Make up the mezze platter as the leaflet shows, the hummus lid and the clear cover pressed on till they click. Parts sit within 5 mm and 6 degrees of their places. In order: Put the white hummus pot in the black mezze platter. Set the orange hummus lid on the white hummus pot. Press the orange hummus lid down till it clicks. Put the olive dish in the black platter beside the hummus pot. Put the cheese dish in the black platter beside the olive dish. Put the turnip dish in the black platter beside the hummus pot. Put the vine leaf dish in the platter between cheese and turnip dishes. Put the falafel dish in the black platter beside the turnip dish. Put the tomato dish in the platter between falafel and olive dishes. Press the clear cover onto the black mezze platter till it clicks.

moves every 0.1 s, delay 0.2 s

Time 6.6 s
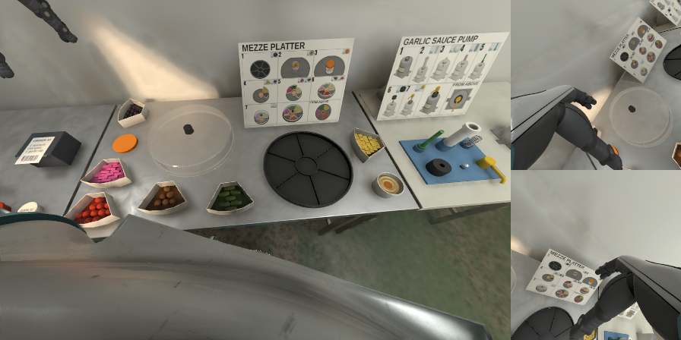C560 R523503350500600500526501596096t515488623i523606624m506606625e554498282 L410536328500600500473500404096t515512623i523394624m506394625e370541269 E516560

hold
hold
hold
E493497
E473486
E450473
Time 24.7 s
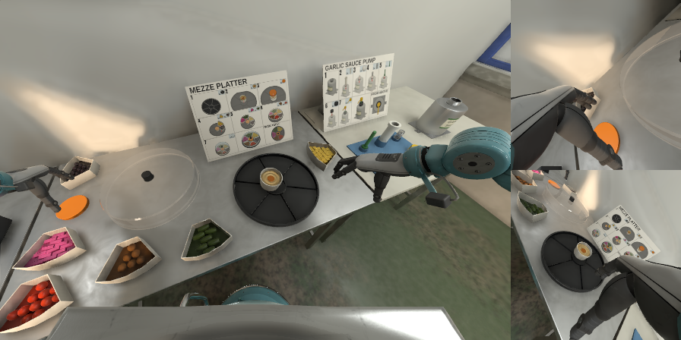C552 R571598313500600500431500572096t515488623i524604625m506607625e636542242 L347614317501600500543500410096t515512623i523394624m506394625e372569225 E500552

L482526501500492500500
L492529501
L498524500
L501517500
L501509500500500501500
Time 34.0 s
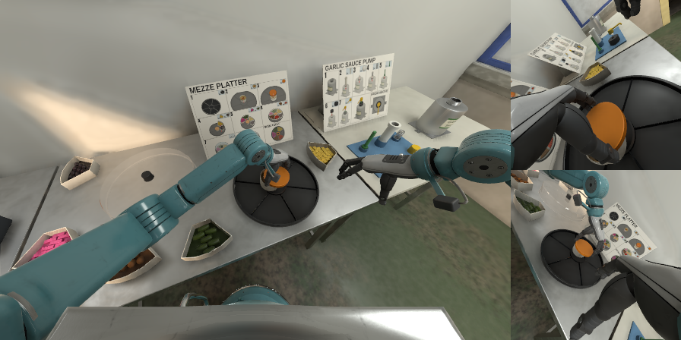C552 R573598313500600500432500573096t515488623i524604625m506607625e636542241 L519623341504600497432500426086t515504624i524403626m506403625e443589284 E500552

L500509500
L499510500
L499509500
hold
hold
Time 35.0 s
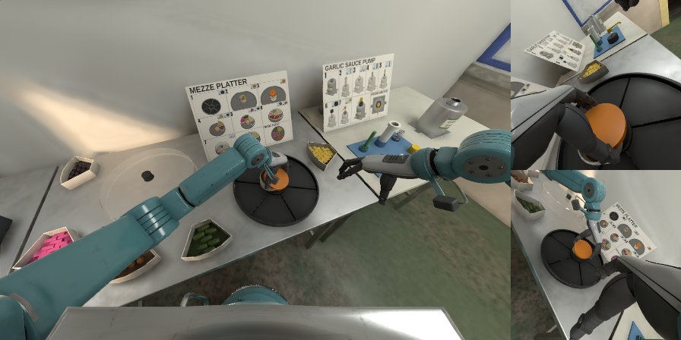C552 R573598313500600500432500573096t515488623i524604625m506607625e636542241 L519626341504600496432500426087t515505624i524403626m506404625e443590283 E500552

hold
hold
hold
hold
hold
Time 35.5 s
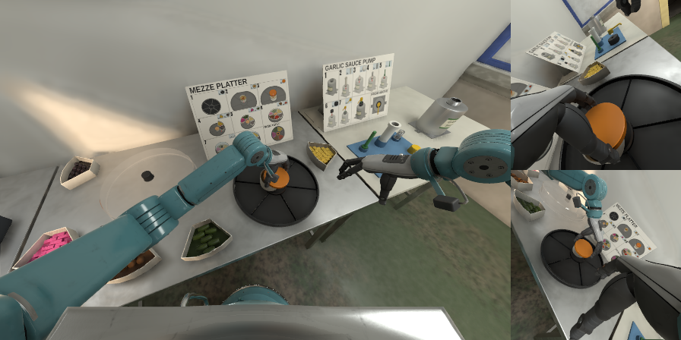C552 R573598313500600500432500573096t515488623i524604625m506607625e636542241 L519624341504600496432500426087t515505624i524403626m506404625e443590284 E500552

hold
hold
hold
L499500500499500498500
L499500500498500497500
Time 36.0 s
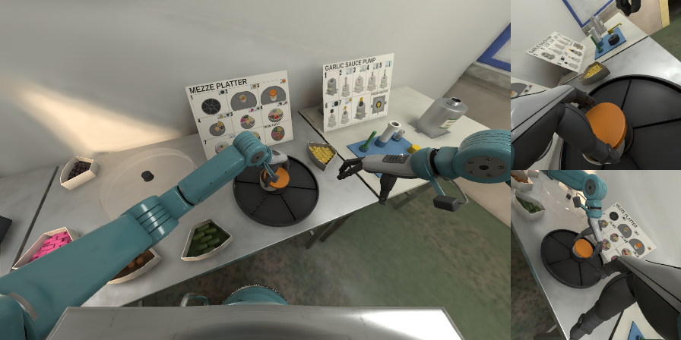C552 R573598313500600500432500573096t515488623i524604625m506607625e636542241 L519624341504600496432500426087t515505624i524403626m506404625e443590284 E500552

L498501500498500495500
L498501500498500494500
L498501500498500495500
L499500500498500497500
L500500500499499498500
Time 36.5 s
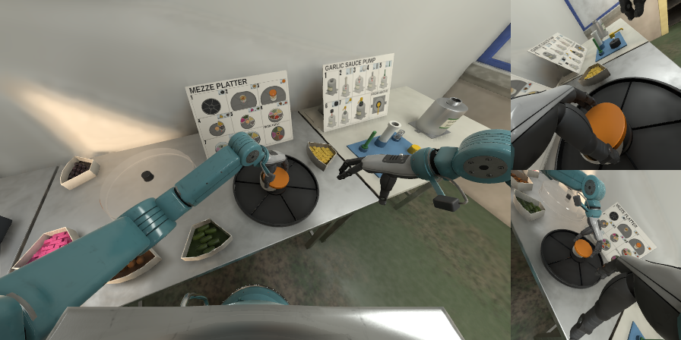C552 R573598313500600500432500573096t515488623i524604625m506607625e636542241 L519624341512599493432503426087t515505624i524403626m506404625e441591282 E500552

L500500500
L500500500500500500500
L500500500
Lt499485502i500507501m501507501
L500501500
L500502500499500498500
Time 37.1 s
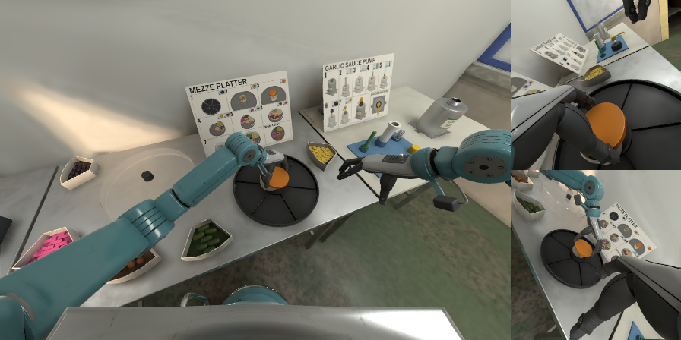C552 R573598313500600500432500573096t515488623i524604625m506607625e636542241 L519624341514599492433503426087t515505624i524403626m506404625e441591282 E500552

L500504500498500498500
L499505501497500498500
L499506501
L499507500
L499508500t501486501i498507500
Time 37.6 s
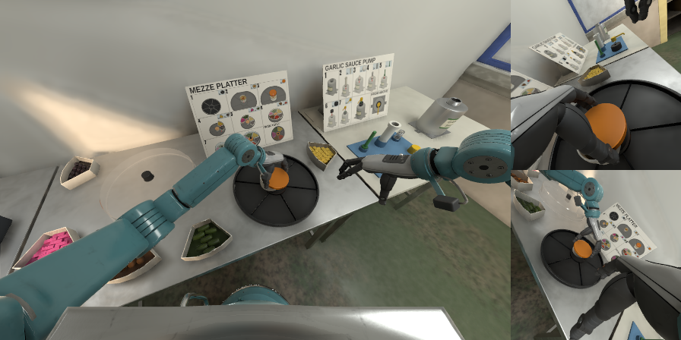C552 R573598313500600500432500573096t515488623i524604625m506607625e636542241 L519625341517598489433503426087t514505624i525403626m507403626e441591282 E500552

hold
hold
hold
hold
R493501504 L500495500
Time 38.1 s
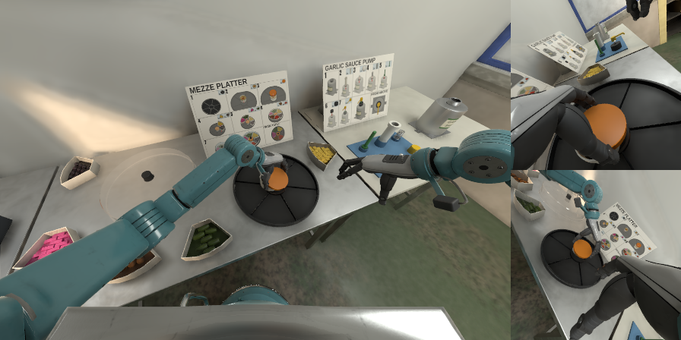C552 R573598313500600500432500573096t515488623i524604625m506607625e636542241 L519626341517598488433503426087t515505624i524403625m507403626e441592282 E500552

R485503508 L500486500
R475505514500499500500 L499476500t502486502
R466506518 L498471499
R460507520500498500500e482524542 L492471497
R458508522e479522542 L485474494
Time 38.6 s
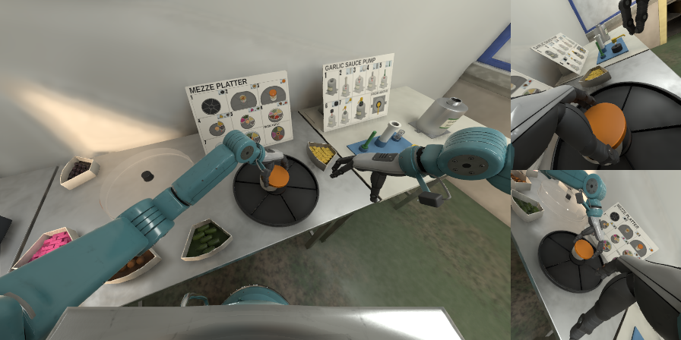C552 R565600317500600500431500572096t515488623i524604625m506607625e632549252 L518619341517598489433503426087t515505624i524403625m506403626e440590284 E500552

R458508522500499500500 L472481488
R458508522500499500500 L462488483e463503491
R458508522501498500500 L455493481
R457508522501498500500 L453496481t499485502i499508502m500507500
R457508521 L453498480
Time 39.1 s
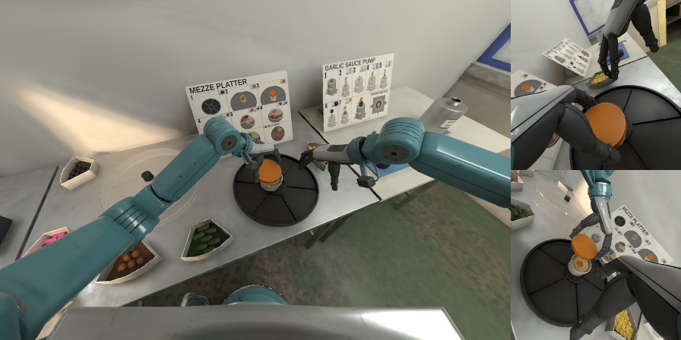C552 R543604328500600499429500571096t515488623i524604625m506607625e618561273 L505609335517598489433504426087t516505624i524403625m506404626e425590281 E500552

R458508521500499500500 L453497480
R461511521500498500500 L454497480
R465515519501498500500 L456497481
R474521513 L461498484
R485524507 L468498487
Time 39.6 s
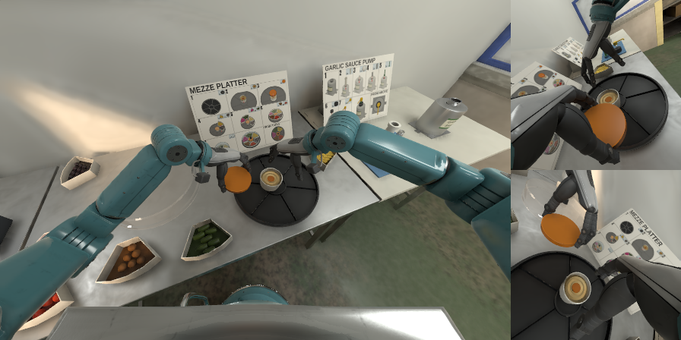C552 R521609340500600499427501568096t515488623i524604625m506607625e599568288 L481607324517598489433504426087t515505624i524403626m506403626e403590268 E500552

R494521503 L477499490
R498515501 L485499493
R500508500 L492499497
L498500499
hold
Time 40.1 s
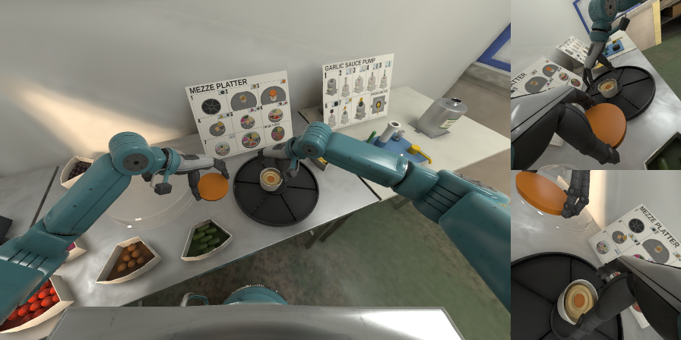C552 R515619343500600500427500568096t515488623i524604625m506607625e594572288 L467606319517598489433503426087t515505624i524403626m506403626e394587261 E500552

hold
hold
R501503500501500502500
R502506500501500504500
R503509499502500506500
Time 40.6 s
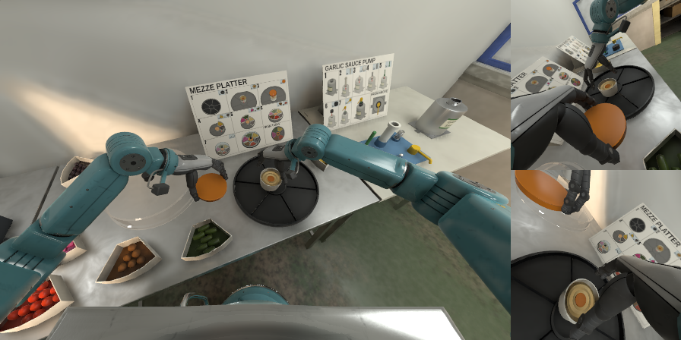C552 R515620343499600501427499568096t515488623i524604625m506607625e595573288 L467606319517598489433503426087t515505624i524403626m506403626e394587261 E500552

R502511499502500507500
R501514499
R500516500
R498515500e498503500
R499512500
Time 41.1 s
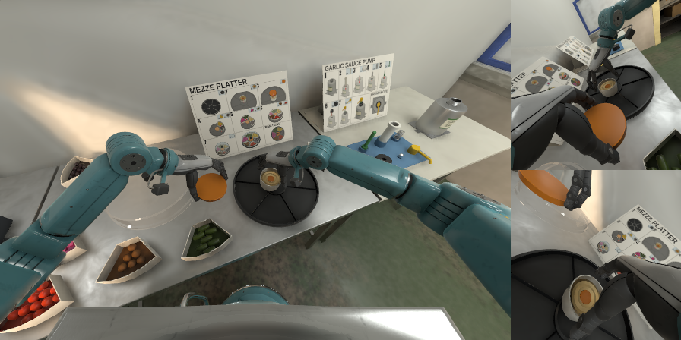C552 R515626342491600503427492568096t515488623i524604625m506607625e597576284 L467606319517598489433503426087t515505624i524403626m506403626e394587261 E500552

R500506501
hold
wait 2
Rt500506501i500495500m500495500
hold
Rt500506501i500497500m500495500
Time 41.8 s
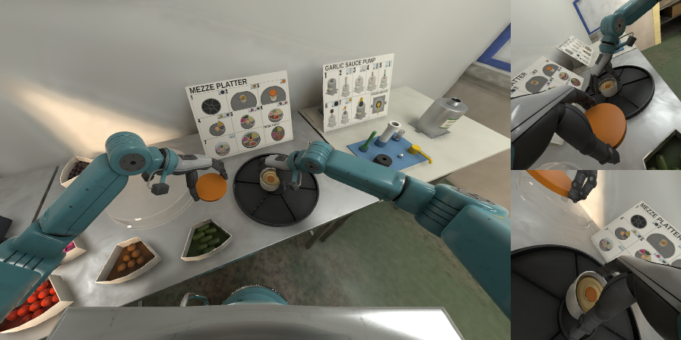C552 R515629342491600503427492568096t515488623i524604625m506607625e596577284 L467606319517598489433503426087t515505624i524403626m506403626e394587261 E500552

Rt501501501i500505499m501495500
Rm501495500
Rm500495500
Rm500495500
Rm500495500
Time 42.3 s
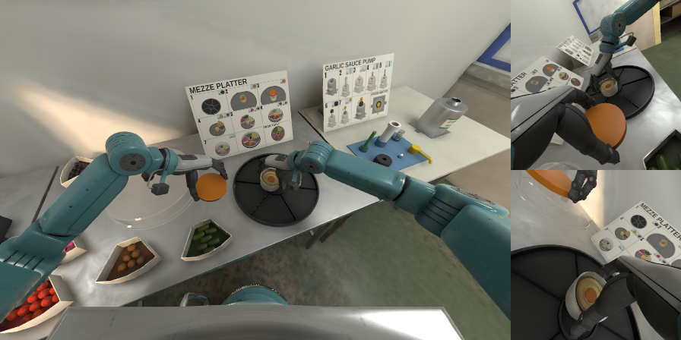C552 R515629342491600503427492568093t515492624i523601626m507598625e596577284 L467606319517598489433503426087t515505624i524403626m506403626e394587261 E500552

Rm500495500
Rm500495500
Rm500495500
Rm500495500 Lt501485502m500507500
Rt500501500m500499500
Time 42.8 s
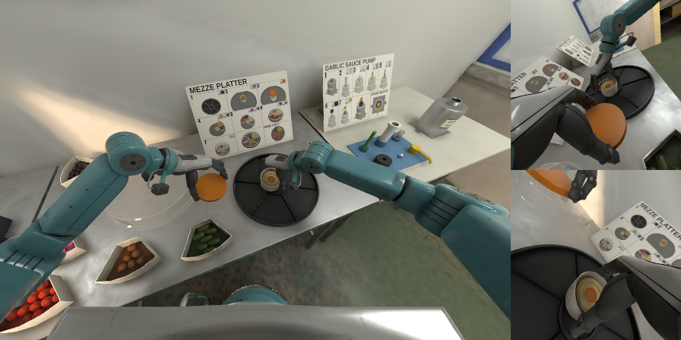C552 R515629342491600503427492568090t515491624i523602626m506590625e596577284 L467606319517598489433503426087t515505624i524403626m506403626e394587261 E500552

Rt500508502i500499500m500498500
Rt500514503i500496501m500495500
Rt500517503i500494501m500492499
R500497500
R500493500m500491499
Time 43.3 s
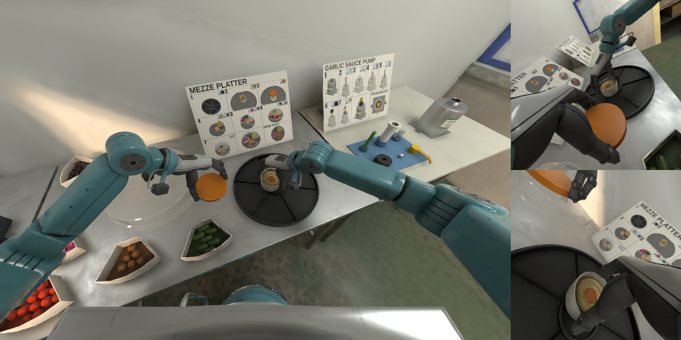C552 R515629342491600503427492568083t515495625i523598627m506589625e596577284 L467606319517598489433503426087t515505624i524403626m506403626e394587261 E500552

R500490500
R500489500
R500491500
hold
hold
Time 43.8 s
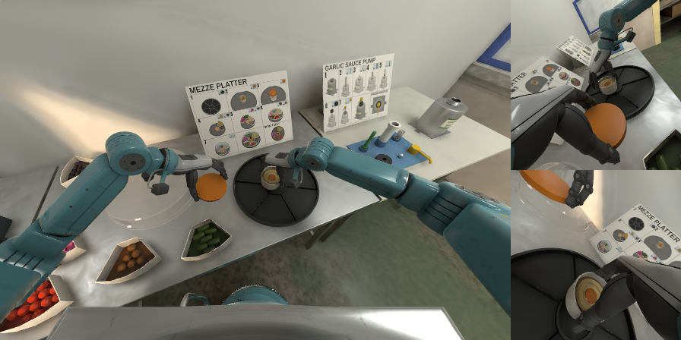C552 R515625342491600503427492568080t515496625i523596627m506588625e597575284 L467606319517598489433503426087t515505624i524403626m506403626e394587261 E500552

hold
R504500499499500498500
R508500498498500496500
R509499498498500495500
R507500498498500496500
R504500498
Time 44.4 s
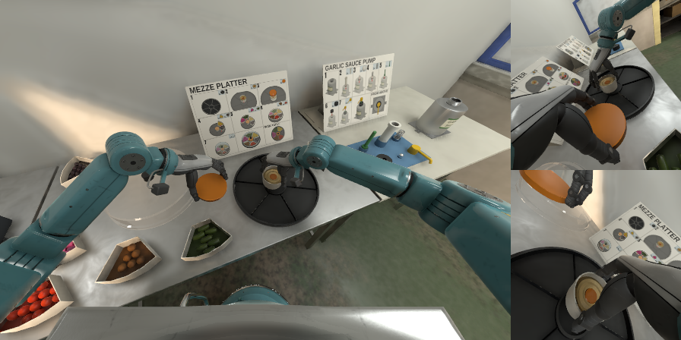C552 R517625342495600501427496568080t515497625i523596627m506588625e598574285 L467606318517598489433503426087t515505624i524403626m506403626e394587261 E500552

R502499499499500499500
R500499500
hold
hold
R500504500
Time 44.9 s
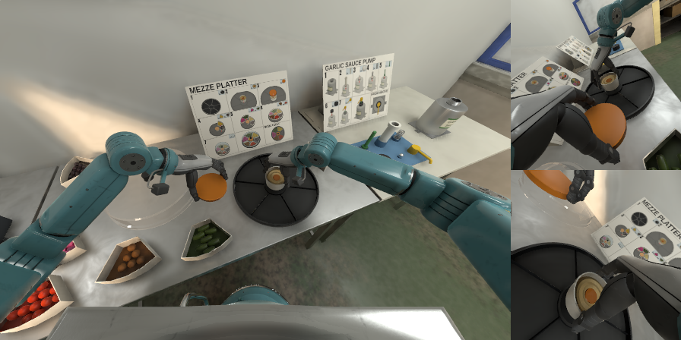C552 R519625341498600499427499568080t515497625i523596627m506588625e598573285 L467606318517598489433503426087t515505624i524403626m506403626e394587261 E500552

R501509499501499499500
R501511499
R500510500
R499509500
R500507500
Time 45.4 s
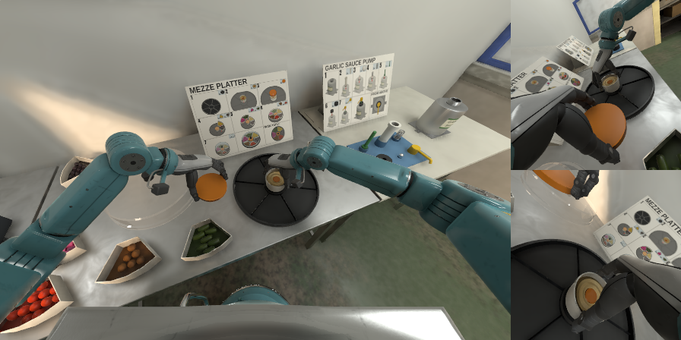C552 R519629341499600500426499567080t515497625i523596627m506588625e597575284 L467606318517598489433503426087t515505624i524403626m506403626e394587261 E500552

R500503500
R500501500
hold
hold
Rt500506501m500496500
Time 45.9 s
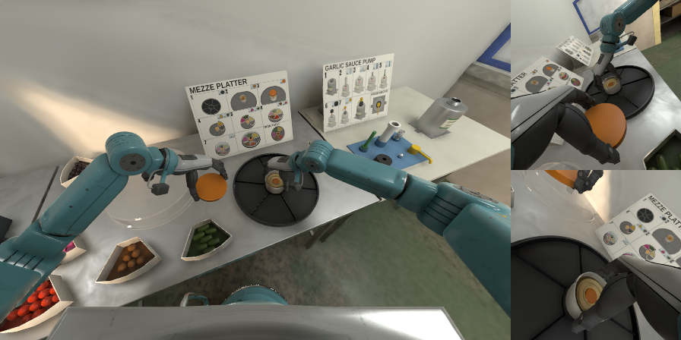C552 R519631341499600500426499567081t515496625i523596627m506588625e597576284 L467606319517598489433503426087t515505624i524403626m506403626e394587261 E500552

Rt500499500i500501500m500499500
Rm500501500
Rt500499500i500502500m500502500
Rt501500500m500502500
Rt500499500m500503500
Rt500497499i500504499m500511500
Rt500495499i500507498m500516500
Ri500509497
R500500500i500506498
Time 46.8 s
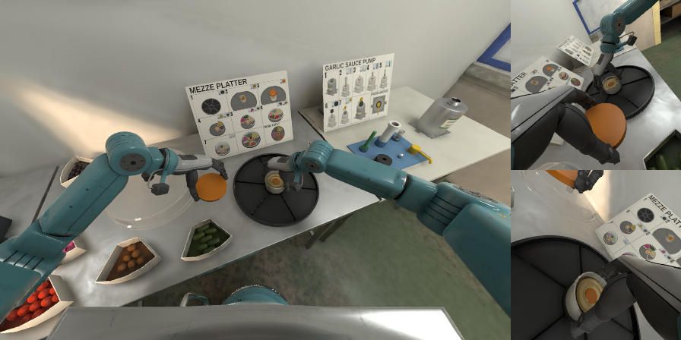C552 R519631341499600500426499567095t515490624i524600626m507600626e597576284 L467606319517598489433503426087t515505624i524403626m506403626e394587261 E500552

Ri500503499
hold
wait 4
R500495500 Lt500485502i500509501
R500487500
R500474500
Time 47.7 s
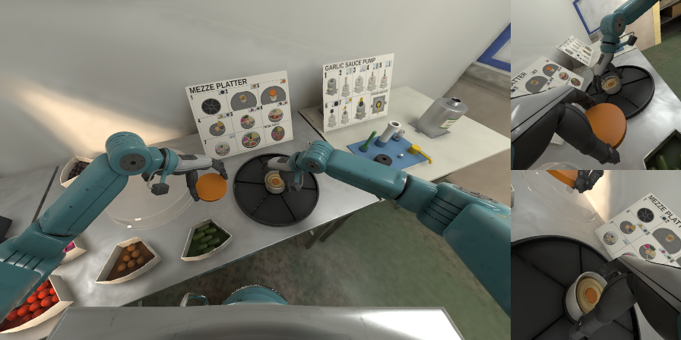C552 R519631341499600500426499567096t515488623i524606624m507607625e597576284 L467606319517598489433503426087t515505624i524403626m506403626e394587261 E500552

R500462500
R506457497
R518461490500501500500
R530470484500502500500e531481486
R540481479
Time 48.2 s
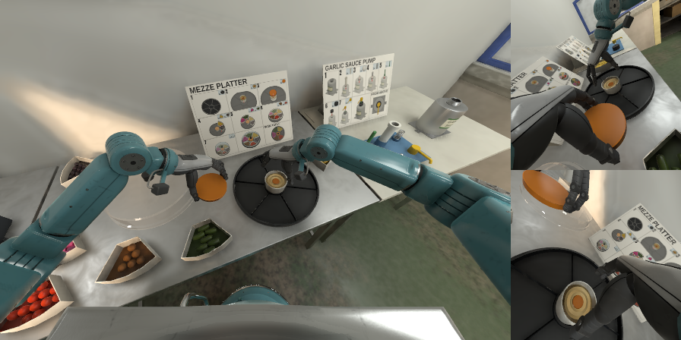C552 R521614340499600500426499568096t515488623i524606624m507607625e603568285 L467606318517598488433503426087t515505624i525403625m506404626e394587261 E500552

R544488476499501500500
R545490475499502500500
R545489476
R545490476499502499500
R545490477
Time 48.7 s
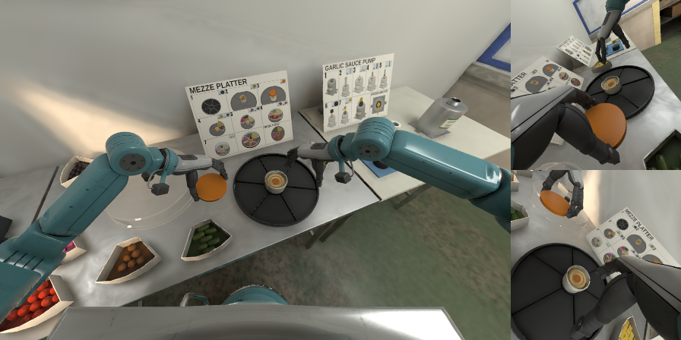C552 R543605329499600501429499570096t515488623i524606624m507607625e622559268 L467606319517598488433503426087t515505624i525403625m506404626e394587261 E500552

R544490476499502500500
R540491478500502500500
R535492481
R527494486499501499500
R519496490
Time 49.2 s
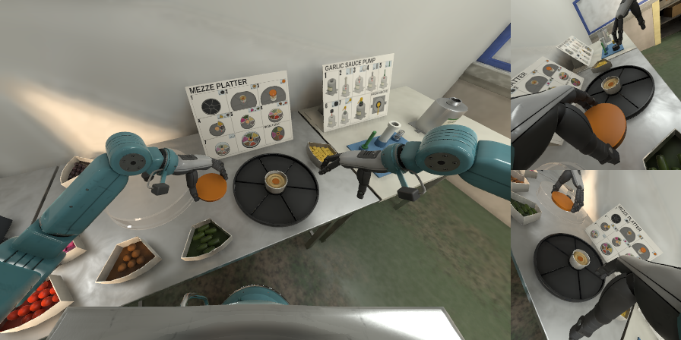C552 R565600317499600501431499572096t515488623i524606624m507607625e634546247 L467606319517598489433503426087t515505624i525403625m506404626e394587261 E500552

R511498495
R505499498
hold
hold
L507502503500500499500
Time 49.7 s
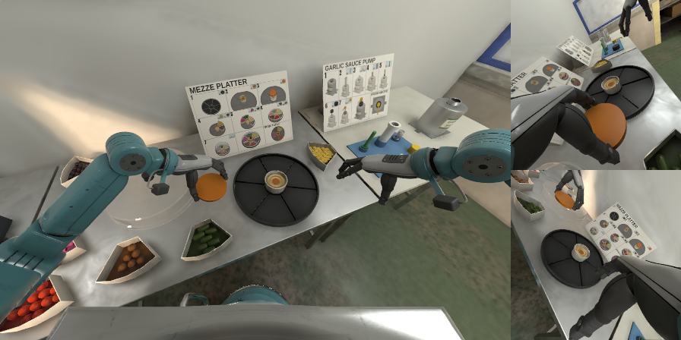C552 R573598313500600500431500573096t515488623i524606624m507607625e636542241 L467606319517598489433503426087t515505624i525403625m506404626e394587261 E500552

L516503507499501498500
L528505512499501497500
L536507515499501497500
L541509517499500496500
L543508518499500496500
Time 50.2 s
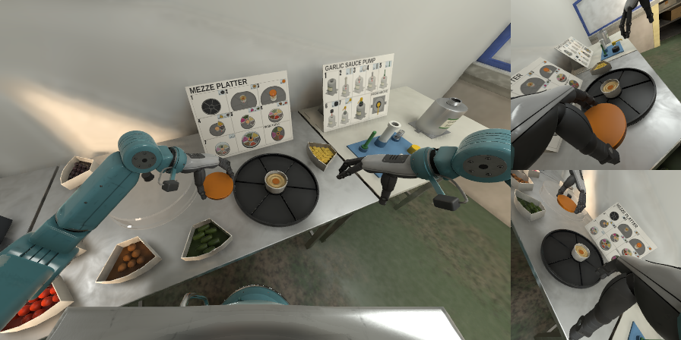C552 R573598313500600500431500573096t515488623i524606624m507607625e636542241 L476608322520597487432504427087t515505624i525403625m506404626e402591267 E500552

L543508518499501496500t502485501i498508501
L543508518499501496500
L543509518500501495500
L542510517500500495500
L536512516499500496500
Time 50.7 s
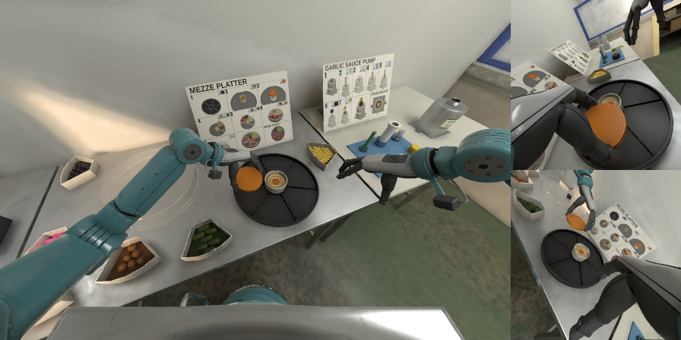C552 R573598313500600500431500573096t515488623i524606624m507607625e636542241 L499613332527595484432507427087t516505624i524403625m506404626e421593276 E500552

L530514514t499486502i500509501
L524517512500500499500
L520517511
L515514509
L510511505
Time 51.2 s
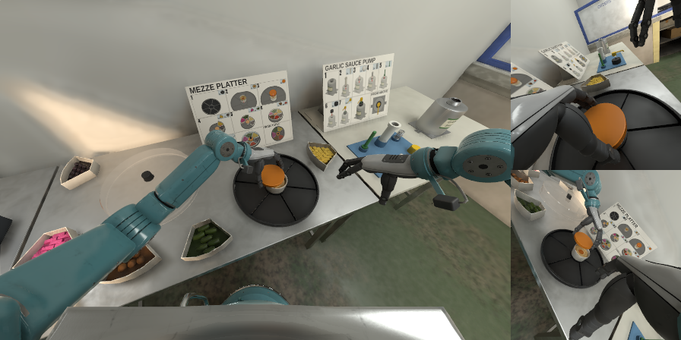C552 R573598313500600500431500573096t515488623i524606624m507607625e636542241 L516620339531593482431509428087t515505624i524403625m506404626e436592281 E500552

L504507502
hold
hold
hold
L500503501
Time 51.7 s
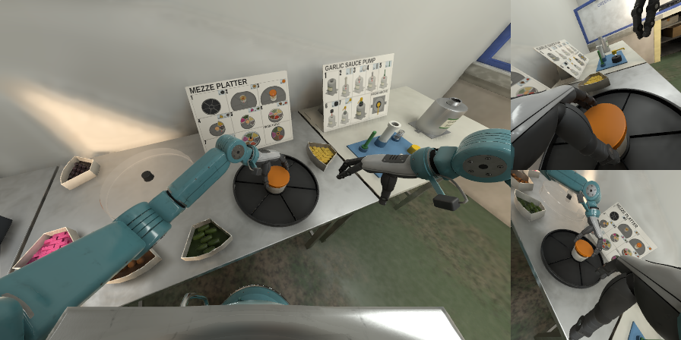C552 R573598313500600500431500573096t515488623i524606624m507607625e636542241 L519624341531594483432510428087t515505624i524403625m506404626e438592281 E500552

L500507501
L501509500
L500509500
L500508500
L500506500
hold
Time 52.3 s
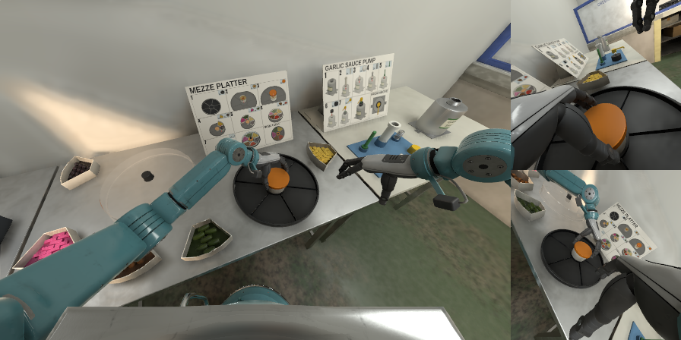C552 R573598313500600500431500573096t515488623i524606624m507607625e636542241 L519628342531594483432510428087t515505624i524403625m506404626e439593280 E500552

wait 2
Lt501492501i499504501m500503500
Lt499500500i500501500m500501500
Lt500501500i500499500m500499500
Lt500502500i500498500m500498500
Lt500501500i500497500m500497500
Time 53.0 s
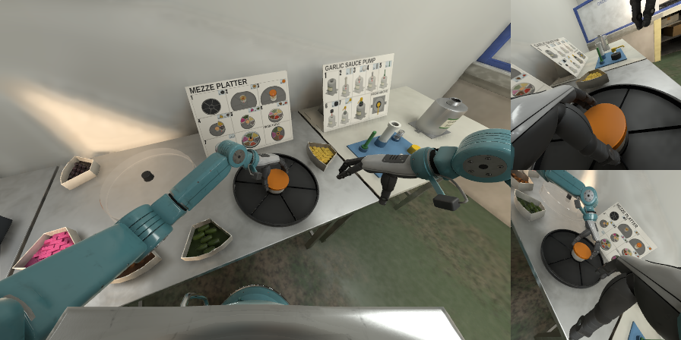C552 R573598313500600500431500573096t515488623i524606624m507607625e636542241 L519629342531594483432510428089t515507624i524402625m506403626e439593280 E500552

Lt500502500i500497500m500497500
Lt500505499i500494499m500493500
Lm500493500
hold
hold
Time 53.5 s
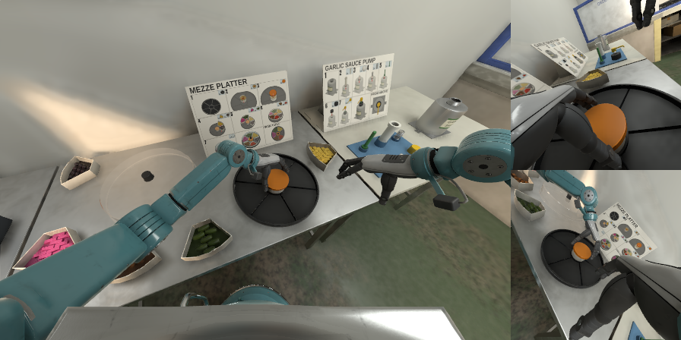C552 R573598313500600500431500573096t515488623i524606624m507607625e636542241 L519629342531594483432510428096t515512623i524395624m506396626e439593280 E500552

Lt500499500
Li499500500
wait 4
L500500500501500501500
L500498500502500503500
L501495499503500506500
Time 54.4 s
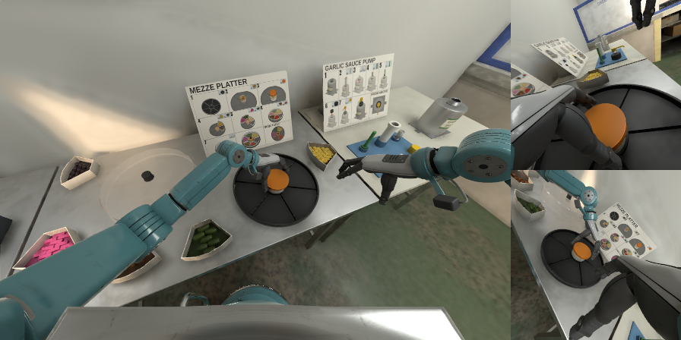C552 R573598313500600500431500573096t515488623i524606624m507607625e636542241 L519629342531594483432510428096t515512623i524394624m506394626e439593280 E500552

L502492499505499510500
L503491498506499512500
L502490498507500513500
L502491498507500512500
L502492498505499510500
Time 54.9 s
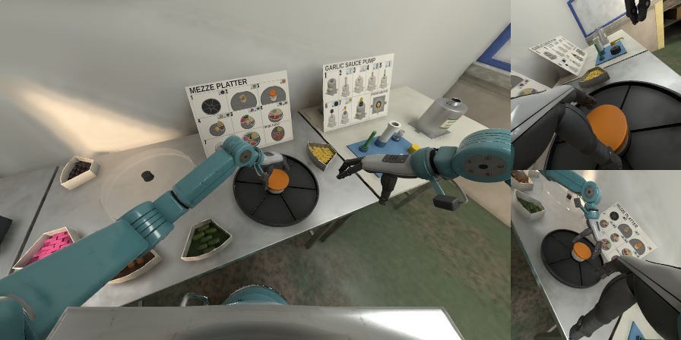C552 R573598313500600500431500573096t515488623i524606624m507607625e636542241 L519626341516598491431505428096t515512623i524394624m506394626e441591282 E500552

L502494499504499508500
L501496500503500506500
L500498499502500504500
hold
hold
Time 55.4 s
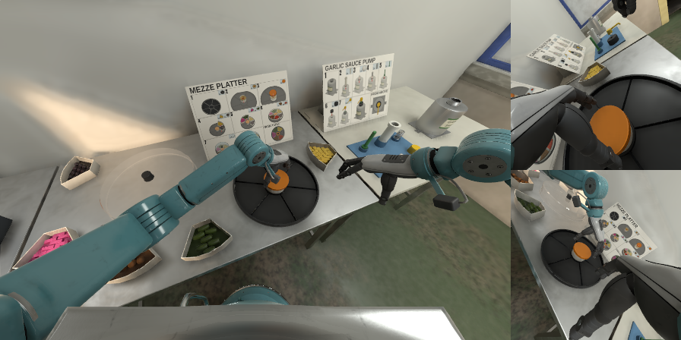C552 R573598313500600500431500573096t515488623i524606624m507607625e636542241 L519622341501600500431500427096t515512623i524394624m506394626e444589284 E500552

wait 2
Lt500490501i500508501m500504499
Lt500484501i500513501m500510499
Lt500483502i500514501m500511500
Lt500493500i500512500m500512500
Lt500495500i500505500m500511500
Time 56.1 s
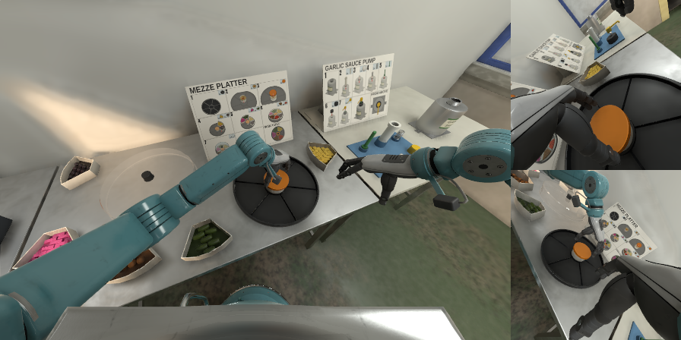C552 R573598313500600500431500573096t515488623i524606624m507607625e636542241 L519622341500600500432500427083t515500624i523405625m506401625e444589284 E500552

Lt500497500i500504500m500505500
Lt500499500i501500500m501500500
Lt500495500i500503500m500501500
L500502500t500499500i500501500m500501500
L500506500t500497500m500502500
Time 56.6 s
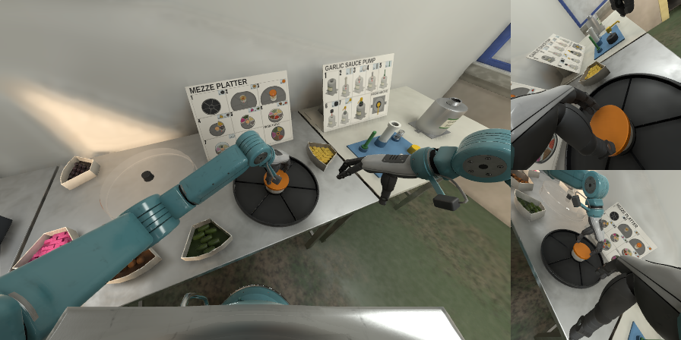C552 R573598313500600500431500573096t515488623i524606624m507607625e636542241 L519622341500600500432500427066t515493624i524413626m506410625e444589284 E500552

L500509500t500501500m500502500
L500509500
L501508500
L500511499t500501500
L499514499
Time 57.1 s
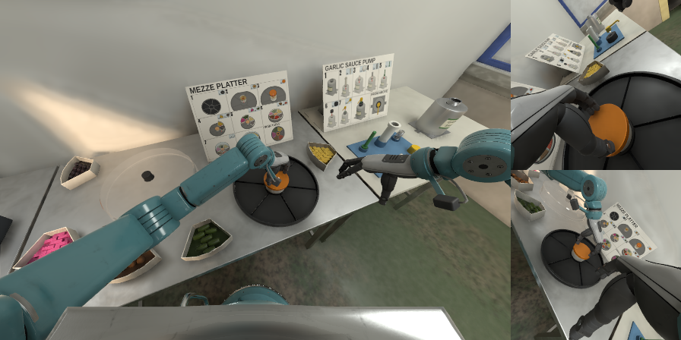C552 R573598313500600500431500573096t515488623i524606624m507607625e636542242 L520625342500600501431501427063t515493624i523415625m506414625e444590284 E500552

L499517499i501498500
L499518499i501497500m501499501
Lt501498501
Li501496500
Lt502497501i501495500m501498501
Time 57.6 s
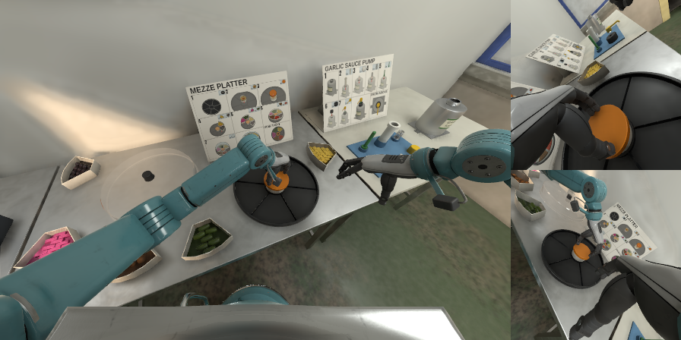C552 R573598313500600500431500573096t515488623i524606624m507607625e636542242 L520625342501600501432501427064t514495624i524416625m506415625e445590284 E500552

Li501494500m501497501
Li501500500m501501501
L497511498t501492500i500508500m500507501
L497501498t501488500i500512500m500512500
R500500501 L498485498i499512500m500512500
L498466498t500489500i500512500m500512500
L493455500500499499500t500490500i500512500m500511500
L485457500500497499500t500490500i500507500m500511500
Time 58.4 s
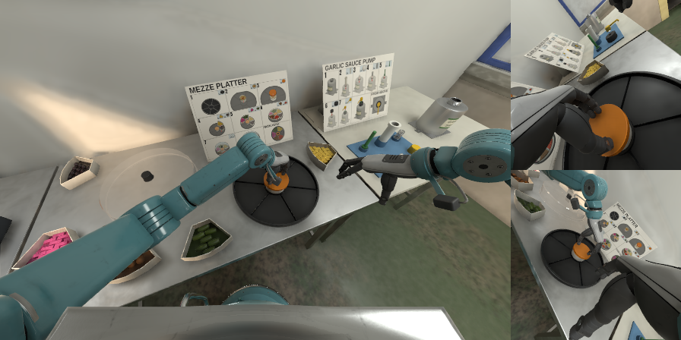C552 R573598313500600500431500573096t515488623i524606624m507607625e636542241 L519620341500600500432500427043t515484624i524426625m506426625e444588285 E500552

L470471501501493499500t500490500i500505500m500505500
L456488501501489499500t500499500
L449499501501488499500t500496499i499505499m500503499
L448500502502488499500t500497500i500501500m500502500
L448501502502488499500t500496499i500501499m500501499
